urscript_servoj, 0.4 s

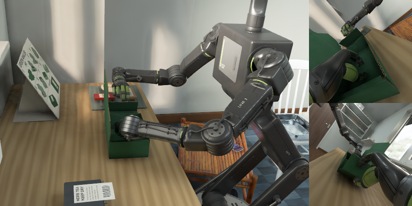R joints 26 28 -5 66 110 -93 -87, 469 -199 80, 4 72 -70, 6 70 72, 44, tips 15 17 124, 24 77 125, 6 77 125, -10 40 66, -22 39 60. L joints 53 28 -68 73 110 -54 -71, 488 20 24, 0 -30 -95, 2 95 -30, 24, tips 15 -28 125, 24 -67 125, 6 -67 125, -10 -40 66, -21 -39 60. Torso joints 393. Base. Camera 699 1161 739, -24 -87 -42, -97 23 7
servoj([0.4566, 0.4914, -0.0932, 1.1436, 1.9270, -1.6293, -1.5258]) # right
rq_move(137) # right
set_thumb([0.015, 0.017, 0.124]) # right
set_index([0.024, 0.077, 0.125]) # right
set_middle([0.006, 0.077, 0.125]) # right
set_ring([-0.010, 0.040, 0.066]) # right
set_little([-0.022, 0.039, 0.060]) # right
servoj([0.9274, 0.4924, -1.1900, 1.2698, 1.9185, -0.9472, -1.2457]) # left
rq_move(191) # left
set_thumb([0.015, -0.028, 0.125]) # left
set_index([0.024, -0.067, 0.125]) # left
set_middle([0.006, -0.067, 0.125]) # left
set_ring([-0.010, -0.040, 0.066]) # left
set_little([-0.021, -0.039, 0.060]) # left
set_torso([0.393])
set_base([0.000, 0.000, 0.0000])

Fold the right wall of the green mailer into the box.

servoj([0.4369, 0.4120, -0.1209, 1.2195, 1.8909, -1.5462, -1.4842]) # right
set_thumb([0.015, 0.017, 0.125]) # right
set_index([0.023, 0.077, 0.125]) # right
set_little([-0.021, 0.039, 0.060]) # right
servoj([0.8991, 0.4793, -1.1867, 1.2327, 1.9273, -0.9456, -1.2950]) # left
rq_move(139) # left
set_thumb([0.011, -0.008, 0.126]) # left
set_middle([0.006, -0.066, 0.125]) # left
set_base([0.000, 0.000, -0.0001])
